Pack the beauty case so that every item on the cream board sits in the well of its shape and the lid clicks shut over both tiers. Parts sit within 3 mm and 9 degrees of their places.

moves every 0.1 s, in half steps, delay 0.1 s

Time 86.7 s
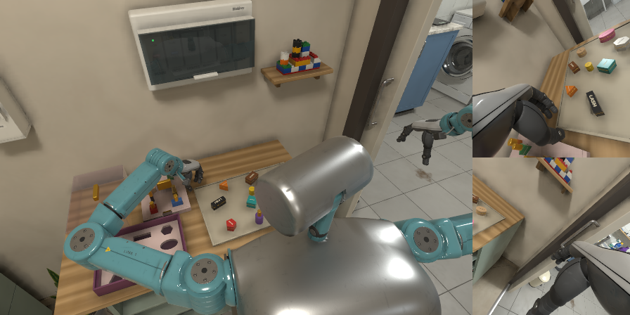C542 R639643413500600500482500598096t515488623i521606624m504606625e671642343 L457680416500600501452501412031t514476625i523430626m506431626e407644335

L598502458498518499500
L598500458500520500500
L598500456500520500500
L600500457500518500500e521496547
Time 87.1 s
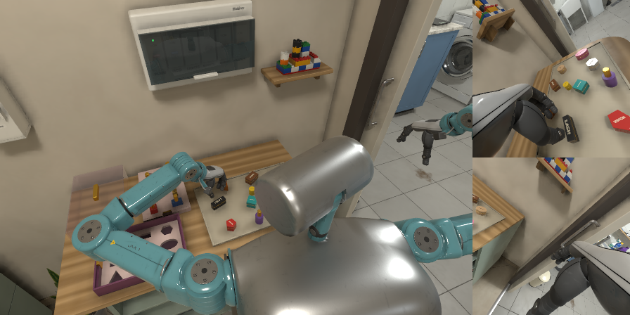C542 R639643413500600500482500598096t515488623i521606624m504606625e672642343 L481680406500600500439500421031t514476625i523430626m506431626e410644343

L600500457498518499500e528492554
L598500458498518499500e532490556
L598500458500520500500
L593504458500518500500
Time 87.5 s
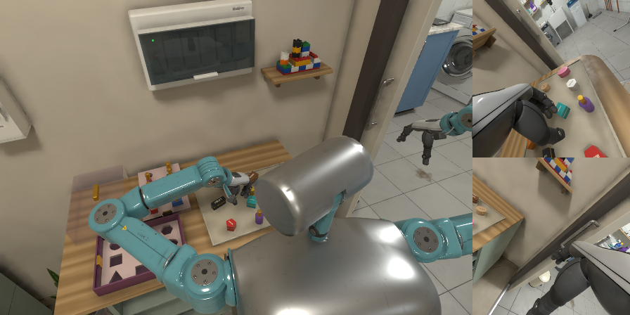C542 R639643413500600500482500598096t515488623i521606624m504606625e671642343 L499680398500600500430500429031t514476625i523430626m506431626e415643352

L574514467501514498500
L549522478501510498500
L524520491
L508512497
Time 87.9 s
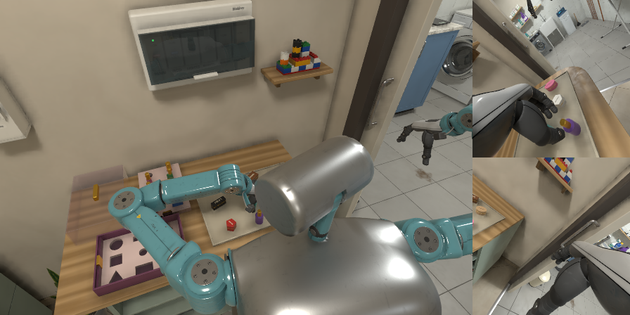C542 R639643413500600500482500598096t515488623i521606624m504606625e672642343 L513683392500600501424500436031t514476625i523430626m506431626e423644362

L500504500
hold
hold
hold
L500510500t501498500i500502500m500501500
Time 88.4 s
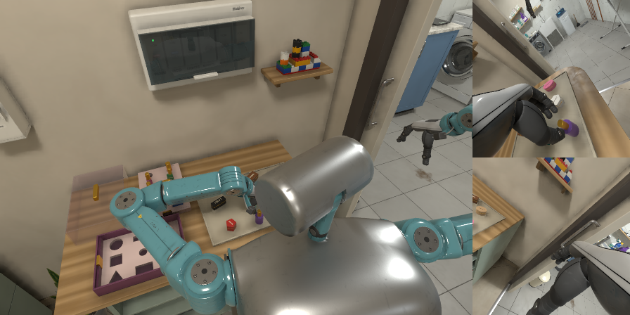C542 R639643413500600500482500598096t515488623i521606624m504606625e672642343 L513684392500600500423500436031t514476625i523430626m506431626e423645363

L500520500
L500528500
L500530500
L500526500
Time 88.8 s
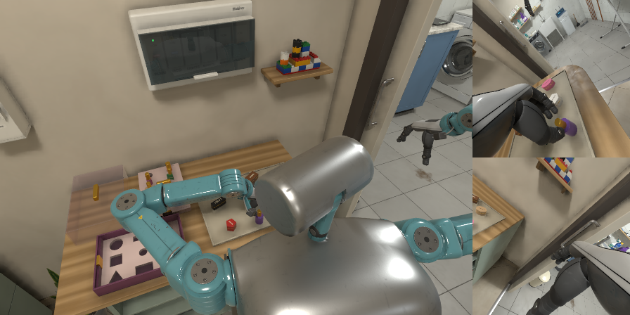C542 R639643413500600500482500598096t515488623i521606624m504606625e672642343 L514689392500600500423500436028t515475625i523432626m506432626e423648362

L500520500
hold
L500504500
hold
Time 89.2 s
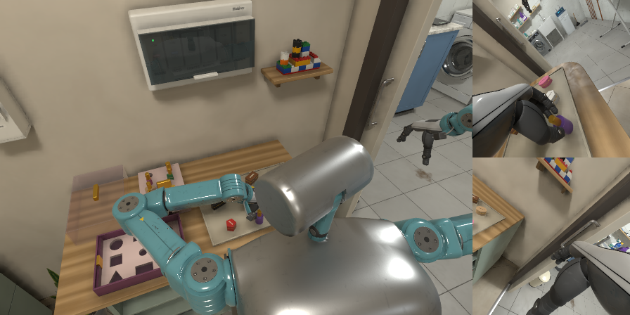C542 R639643413500600500482500598096t515488623i521606624m504606625e672642343 L514692392500600500423500436027t515475625i523432626m506432626e423650362

hold
Lt500496500i500504500m500503500
Lt500494500i500506500m500506500
Lt500494500i500506500
Lt500494500i500506500m500506500
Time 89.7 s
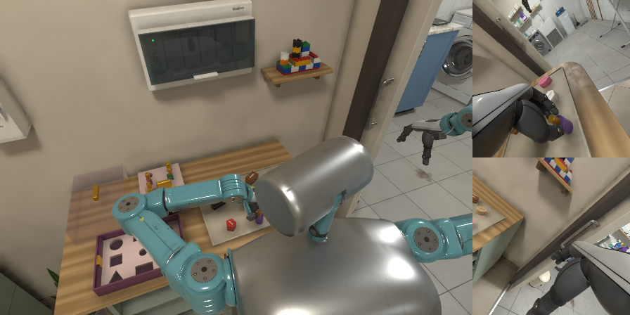C542 R639643413500600500482500598096t515488623i521606624m504606625e672642343 L514692392500600500423500436017t515469625i523437626m506437626e423650362

Lt500494500i500506500m500506500
Lt500499500i500506500m500501500
Li500507499
Lt500495498i500502499m500503498
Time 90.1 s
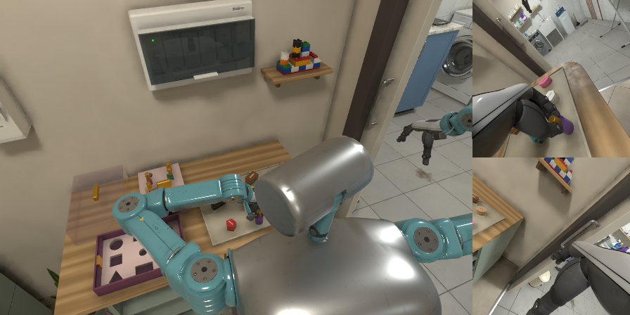C542 R639643413500600500482500598096t515488623i521606624m504606625e672642343 L514692392500600501423500436012t515468625i524444626m506439626e423650362

L498498499t500489497i499502498m500505498
L500496500i499502499
L500488500t501494499m500502500
L499472502i499506498
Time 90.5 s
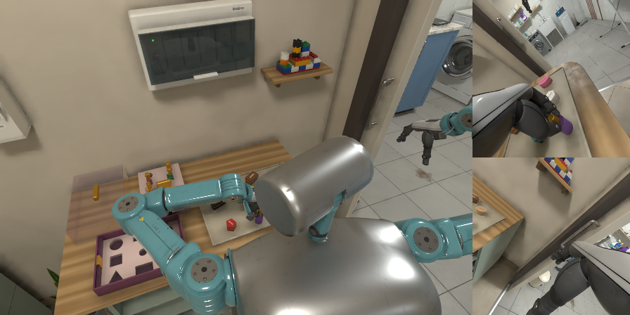C542 R639643413500600500482500598096t515488623i521606624m504606625e672642343 L513691392500600500423500436007t514464624i524441626m506442625e423650362

L495454502500498500500t502495499m500502499
L480432511500492500500t502493498i499506498
L463418519500484500500t503492498e484446482
L443420529500474500500
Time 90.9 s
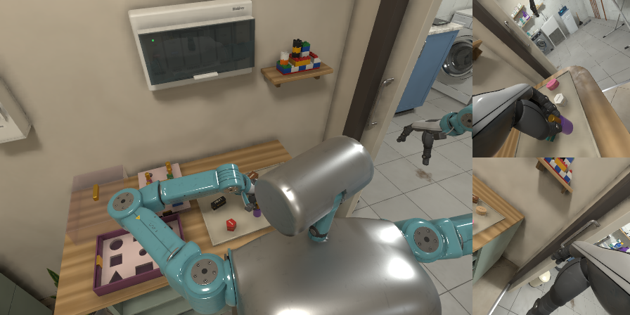C542 R639643413500600500482500598096t515488623i521606624m504606625e672642343 L511680393500600501426500433007t514465625i524443626m506443624e422644362

L428434538498468499500
L417454544497464501500
L414470545499464502500
L414482545502462501500
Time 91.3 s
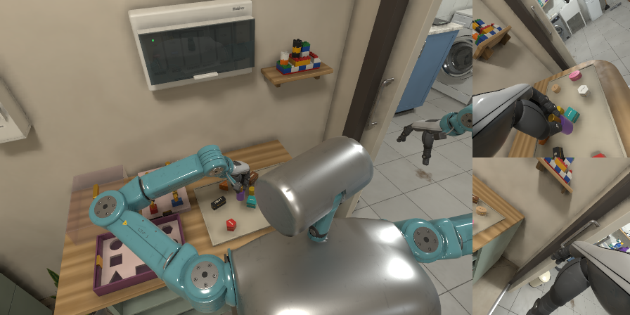C542 R639643413500600500482500598096t515488623i521606624m504606625e671642343 L493667403500600500447500415007t515465625i524442626m506443624e415636352

L412492546502462501500t502493498
L412498546499462502500
L413500547499462502500i498506498
L414500545500462500500t503493498i498507498e488496477
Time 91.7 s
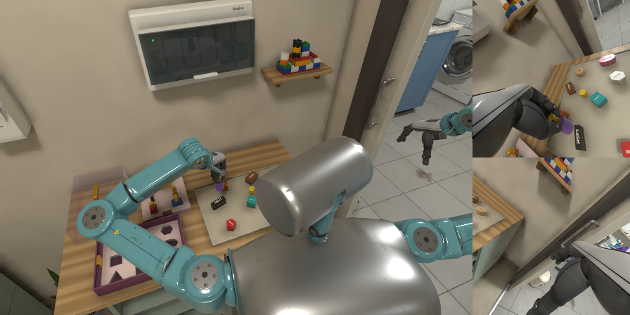C542 R639643413500600500482500598096t515488623i521606624m504606625e671642343 L474666412500600499472499404007t515465625i524442626m506443624e412637346

L412500544502462501500
L412498544502462501500t503492497m500502499
L413500547502462501500t502491497i499508497
L413500547499462502500t502490497
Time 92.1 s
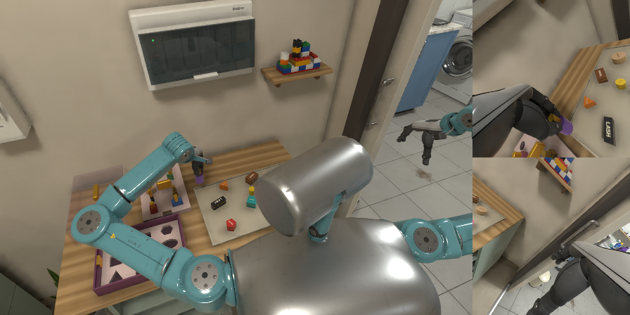C542 R639643413500600500482500598096t515488623i521606624m504606625e671642343 L456666422501600500500500400007t516465624i524442626m506443624e410637343

L414500545499462502500m500502499
L414500545502462501500
L414500545502462501500
L414502545501462503500e510494517
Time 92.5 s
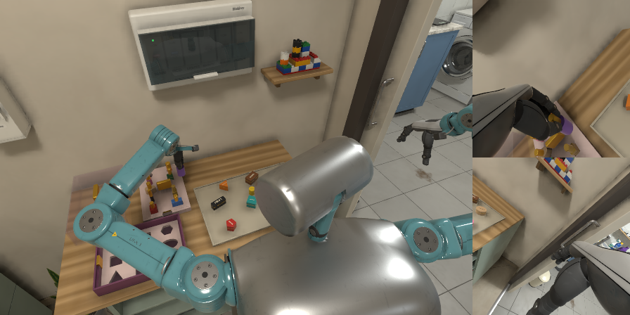C542 R639643413500600500482500598096t515488623i521606624m504606625e671642343 L439666431501600500525500403006t515465624i525443626m506443624e411637345

L413502547499462502500e514490522
L413504547502462501500
L414512545502462501500
L413522547501462503500
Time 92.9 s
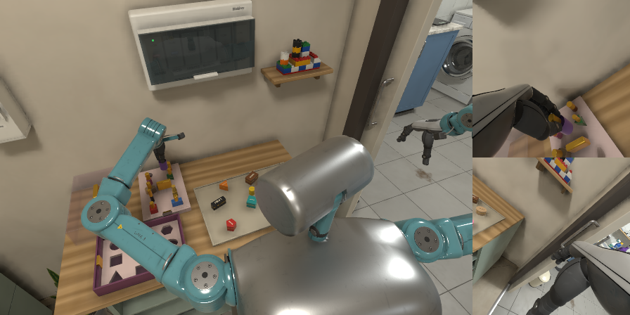C542 R639643413500600500482500598096t515488623i521606624m504606625e672642343 L421667440501600500551499414006t515465624i525443626m506443624e414636350

L415532548501464503500t503491497
L424552543502468501500
L436568535502472501500
L459570523501480503500
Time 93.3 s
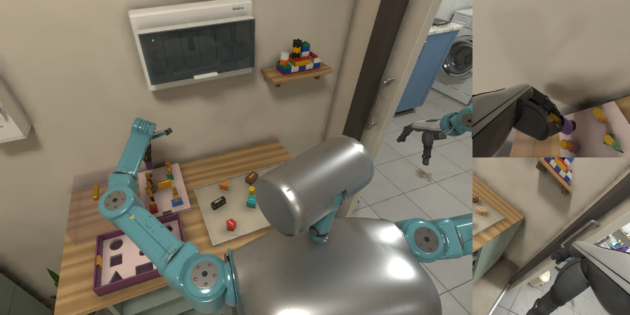C542 R639643413500600500482500598096t515488623i521606624m504606625e672642343 L403675449501600499571499429006t515465624i525443626m506444624e420638359

L481560513501490503500
L495536506
L499516502t503493499i498506498m500501500
hold
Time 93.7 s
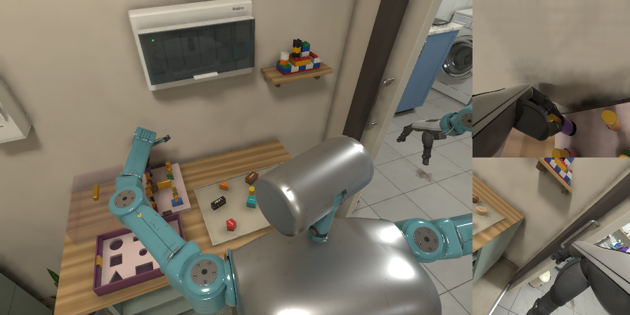C542 R639643413500600500482500598096t515488623i521606624m504606625e672642343 L399686452500600500576500435006t515465624i525443626m506444624e423643363

hold
hold
L501508498504500500500
L501514498506500501500
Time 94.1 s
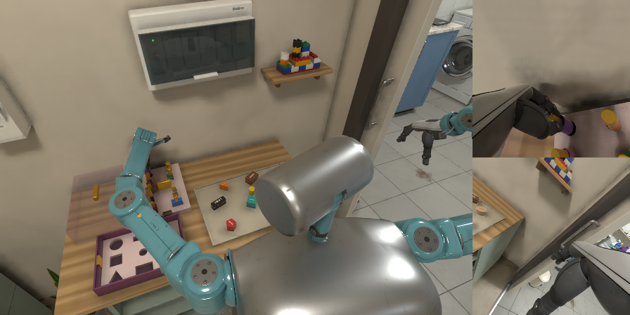C542 R639643413500600500482500598096t515488623i521606624m504606625e672642343 L399686452500600500575500434007t516465625i524442626m506444624e423643363

L499514497504500500500
L500508500
L500512500e496498494
L500518500
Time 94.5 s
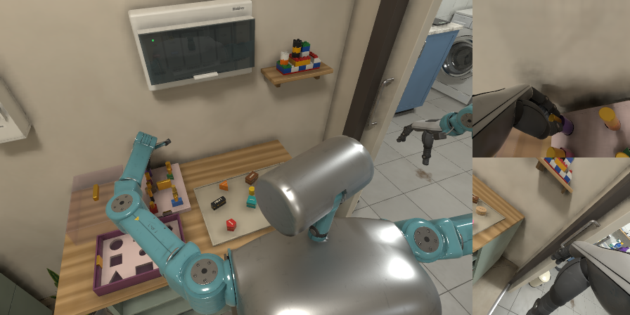C542 R639643413500600500482500598096t515488623i521606624m504606625e672642343 L399689452500600503575502434007t516465625i524442626m506444624e421645360

L500518500
L500516500
L500510500
hold
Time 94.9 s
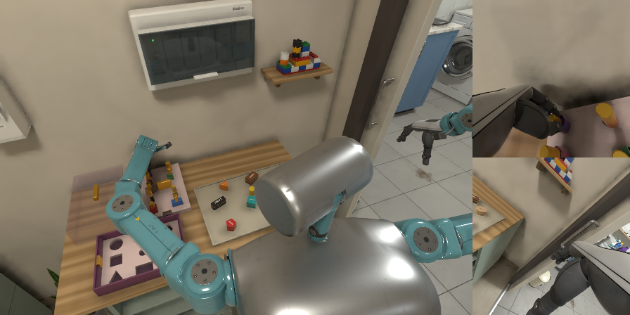C542 R639643413500600500482500598096t515488623i521606624m504606625e671642343 L399692452500600503575502434007t516465625i524442626m506444624e421646360

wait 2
Lt501496499i499503499m501500500
Lt500499500i500501500m500501500
Lt500501500i500499500m500499500
Lt500502500i500499500m500498500
Lt500502500i500498500m500497500
Lt500503500i500497500m500497500
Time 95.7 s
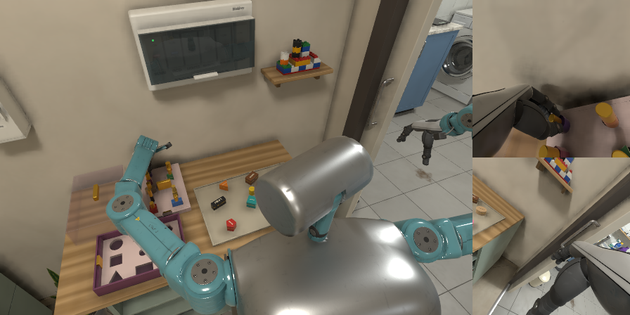C542 R639643413500600500482500598096t515488623i521606624m504606625e671642343 L399693452500600503575502434011t516467625i524441626m506442624e421646360

Lt500507499i500492499m500491500
Lt500508499i499492499m500491500
Lt500505500m500493501
hold
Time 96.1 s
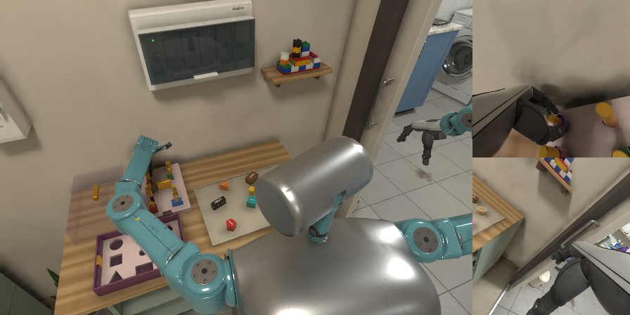C542 R639643413500600500482500598096t515488623i521606624m504606625e671642343 L399693452500600503575502434026t516474624i524433625m506433624e421646360

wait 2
Lt500500499
hold
L501486498
L505462498
L527450494500504500500
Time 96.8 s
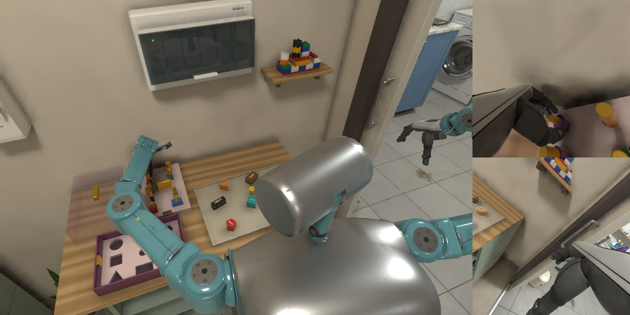C542 R639643413500600500482500598096t515488623i521606624m504606625e671642343 L399692451500600503575502434028t516475624i523431625m506432625e421646360

L561456486500508500500
L588472480500512500500
L600486477498514499500
L603496476498514499500e494494493
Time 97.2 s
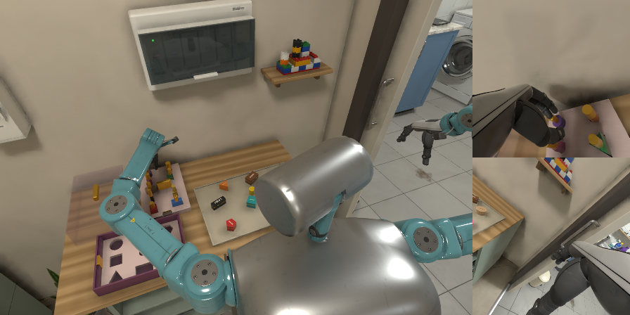C542 R639643413500600500482500598096t515488623i521606624m504606625e671642343 L411683449500600503572503431029t516475624i523431625m506432625e418643357

L603502476498514499500e497494497
L605502477498514499500e503496503
L605502477498514499500
L605500477498514499500
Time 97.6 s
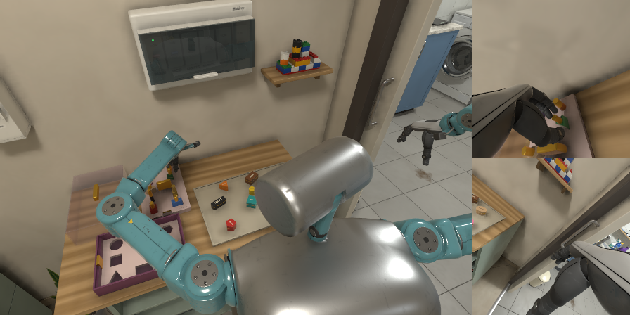C542 R639643413500600500482500598096t515488623i521606624m504606625e671642343 L435682443500600503563502423029t516475624i523431625m506432625e418642357

L604500474498514499500
L605500477498514499500
L603500476498512499500e526494529
L603500476498514499500e533492534
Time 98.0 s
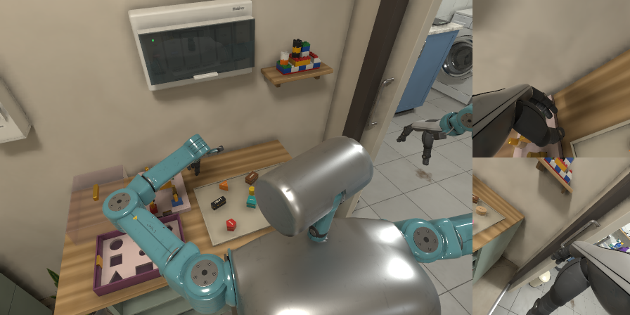C542 R639643413500600500482500598096t515488623i521606624m504606625e671642343 L454682438500600502556502417029t516475624i523431625m506432625e421642361

L603500476498514499500e536494536
L603502476497514501500e542496538
L603500476498514499500e545496537
L603500476498514499500e550498540
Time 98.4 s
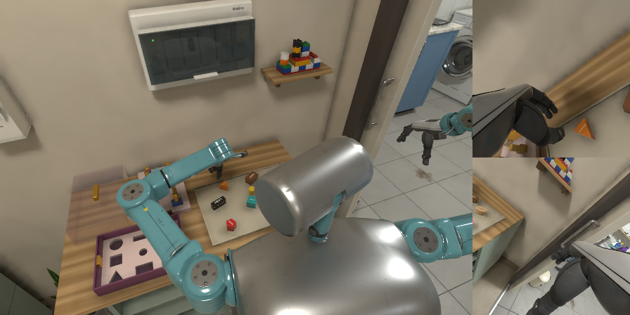C542 R639643413500600500482500598096t515488623i521606624m504606625e672642343 L479683432500600501547501412029t516475624i523431625m506432625e431641370

L603502476498514499500e556500541
L602510478498514499500e560502538
L598520478498512499500e562508537
L576534482500510500500e551516527
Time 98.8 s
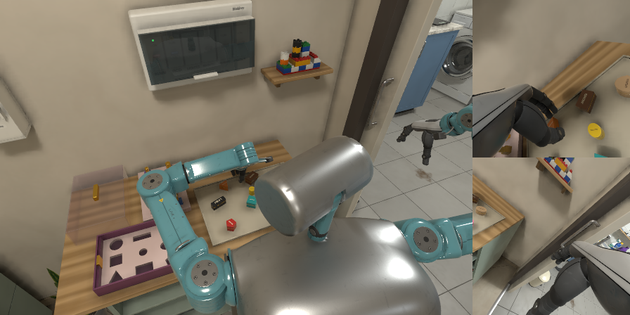C542 R639643413500600500482500598096t515488623i521606624m504606625e671642343 L498683428500600500539500408029t516475624i523431625m506432625e440641376

L542548490500506500500
L515542496
L503526499
hold
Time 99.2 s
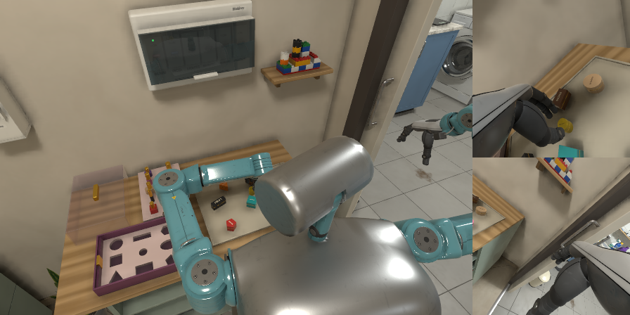C542 R639643413500600500482500598096t515488623i521606624m504606625e671642343 L509692425500600500534500406029t516475624i523431625m506432625e447646380

L499502502
hold
hold
L500502500t499504500i500496500m500496500
L500504500
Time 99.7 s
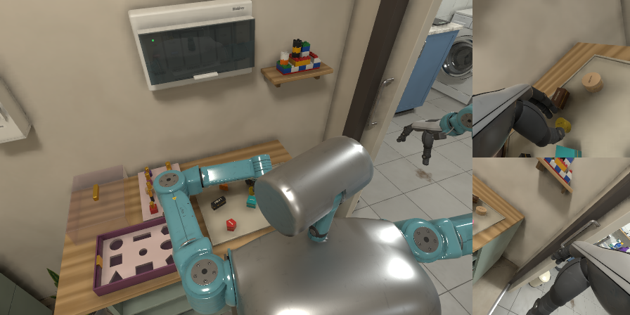C542 R639643413500600500482500598096t515488623i521606624m504606625e671642343 L509693425500600500534500406029t516475624i523431625m506431625e447646380

L498514499
L498524499
L498528499
L501524498
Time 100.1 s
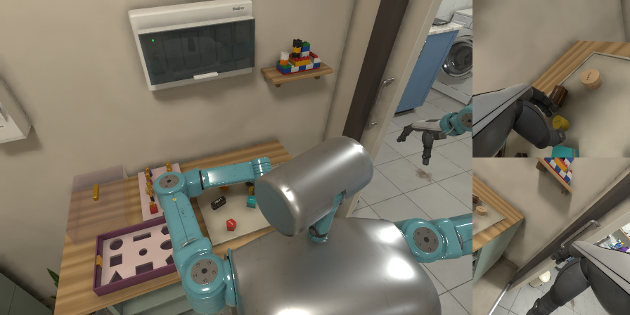C542 R639643413500600500482500598096t515488623i521606624m504606625e671642343 L509697425500600500534500406036t515479624i523427625m506428625e447648380

L500514500
hold
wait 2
Lt500495500i500504500m500505500
hold
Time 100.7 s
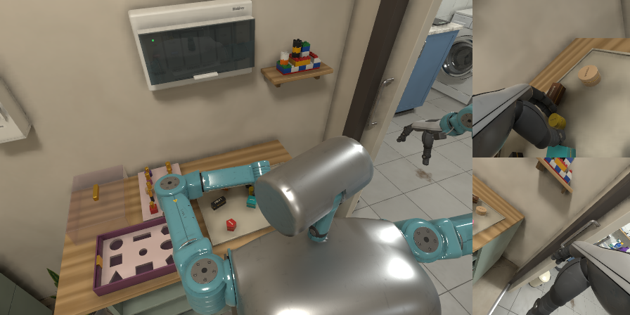C542 R639643413500600500482500598096t515488623i521606624m504606625e671642343 L509699425500600500534500406036t515479624i523427625m506428625e447650380

Li500504500m500505500
Lt500496500i500504500m500505500
Li500504500m500505500
Lt500497500i500504500m500505500
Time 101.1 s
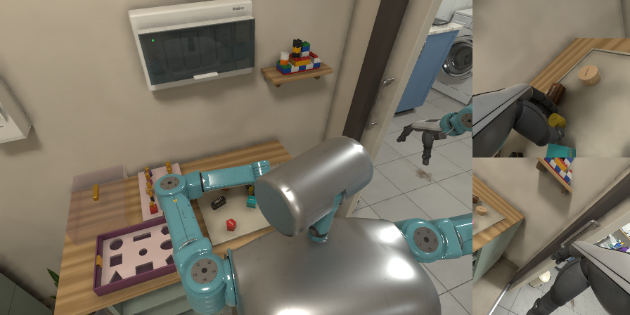C542 R639643413500600500482500598096t515488623i521606624m504606625e671642343 L509699425500600500534500406025t515474624i523432625m506434625e447650379

Lt500497500i500504500m500505500
Lt500501500i500504500m500500499
Li500505500m500499499
Lt500496499i500501500m500503499
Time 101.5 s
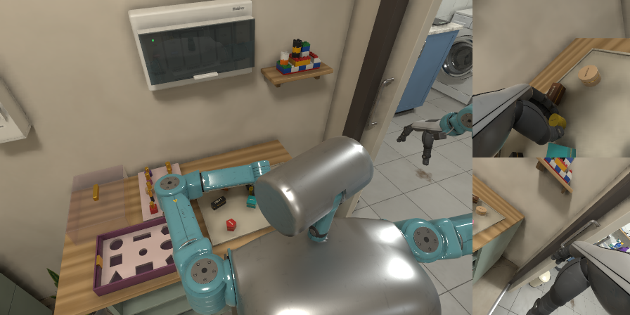C542 R639643413500600500482500598096t515488623i521606624m504606625e671642343 L509699425500600500534500406021t515473624i524437626m506437625e447650380

L500496500t501490498i500501499m500505499
L500494500t501493499i500499499m500504499
L498482499i500501499
L495466496t501494499i499503499m500504499
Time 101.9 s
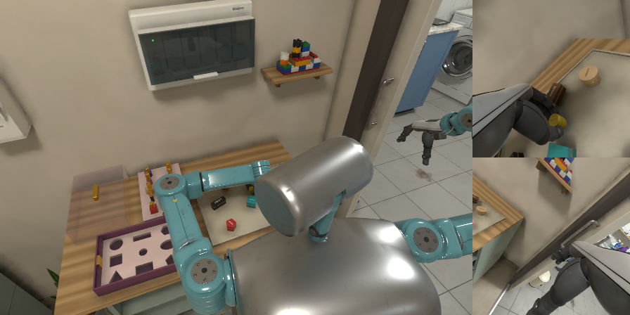C542 R639643413500600500482500598096t515488623i521606624m504606625e671642343 L509698425500600500534500406019t515471624i524437625m507438625e447649380

L482450487500504500500t500493498e476468489
L459442475500510500500e450462475
L434446462500514500500t500492498m499505498
L419464451500518500500i500504499
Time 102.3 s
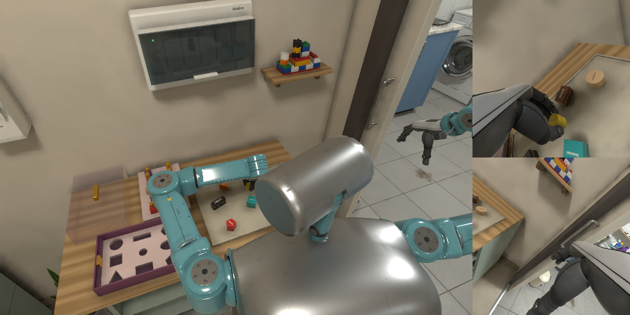C542 R639643413500600500482500598096t515488623i521606624m504606625e671642343 L504689422500600500531500405018t516471624i524437625m507438626e442644377

L413482444499520502500t500491498m500506498
L412494443497520501500t500490498i499505499m500506498
L410498442498520499500e411500395
L410500442498520499500i499504499e417498382
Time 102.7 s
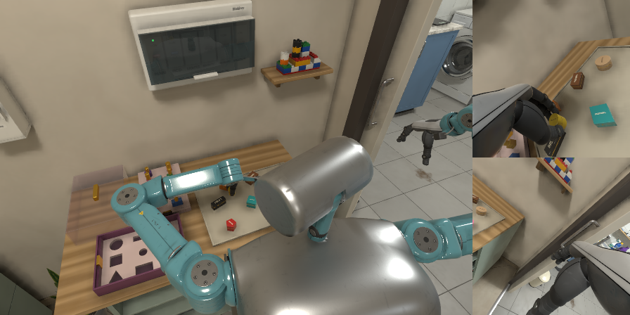C542 R639643413500600500482500598096t515488623i521606624m504606625e671642343 L487684411500600501518501402018t515471624i524437625m507439625e422642362

L411500440500520500500e427500369
L412502443499520502500
L410500442497520501500
L411500440498520499500
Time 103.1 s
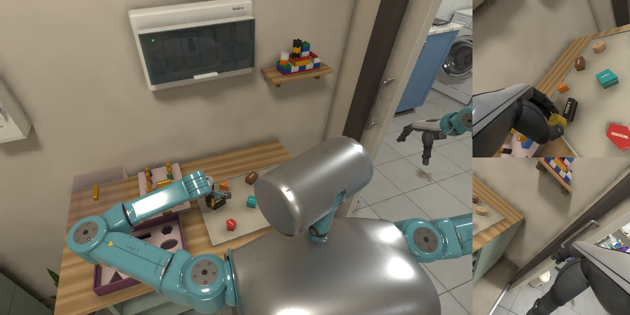C542 R639643413500600500482500598096t515488623i521606624m504606625e671642343 L465684397500600500500500400018t515471624i524437625m506439625e404643327

L411500440500520500500
L411500440500520500500
L411500440498520499500
L411500440500520500500
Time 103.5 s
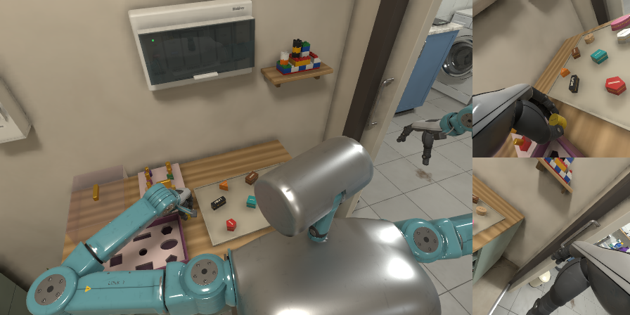C542 R639643413500600500482500598096t515488623i521606624m504606625e671642343 L449684386500600500488500401018t515471624i524437625m506439625e403642303

L411502438499520502500e530504399
L413502439499520502500
L415510440500520500500
L417524441497520501500
